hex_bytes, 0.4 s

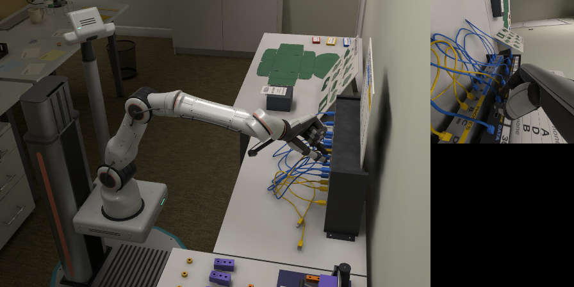R 327 943 1348, 75 64 -17, 27 -6 96, 6, tips 22 47 176, 23 84 177, 9 64 89, -14 61 79, -31 60 72. Base. Camera 1144, -2 55 83, 100 3 0

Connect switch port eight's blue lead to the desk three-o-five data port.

8997EE790817815770FD87F48308008037BB8037F47E68D38027C88C58047D08AC800800800
